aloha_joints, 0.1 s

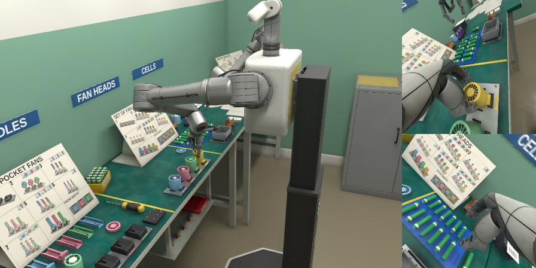R joints 75 92 -119 106 30 -7 68, 573 -499 168, 1 0 -100, 96 26 1, 56, tips 13 15 134, 25 87 136, 7 87 136, -11 43 71. L joints 82 18 -101 103 -146 47 -104, 435 -135 72, 0 -1 -100, -60 80 -1, 46, tips 13 -18 134, 27 -80 135, 7 -80 134, -11 -47 60. Torso joints 822. Base. Camera -235 1318 863, 37 -84 -40, -92 -39 -4
[1.423, 0.317, -1.754, 1.798, -2.545, 0.824, -1.820, 0.44, 0.013, -0.018, 0.134, 0.027, -0.080, 0.135, 0.007, -0.080, 0.134, -0.011, -0.047, 0.060, 1.306, 1.608, -2.080, 1.858, 0.527, -0.124, 1.190, 0.54, 0.013, 0.015, 0.134, 0.025, 0.087, 0.136, 0.007, 0.087, 0.136, -0.011, 0.043, 0.071, 0.822, 0.000, 0.000, 0.000]

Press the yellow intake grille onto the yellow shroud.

[1.424, 0.316, -1.757, 1.801, -2.539, 0.828, -1.821, 0.45, 0.013, -0.018, 0.134, 0.027, -0.080, 0.135, 0.007, -0.080, 0.134, -0.011, -0.047, 0.060, 1.313, 1.611, -2.085, 1.863, 0.529, -0.127, 1.188, 0.54, 0.013, 0.014, 0.134, 0.025, 0.086, 0.136, 0.007, 0.087, 0.136, -0.011, 0.044, 0.071, 0.821, 0.000, 0.000, 0.000]
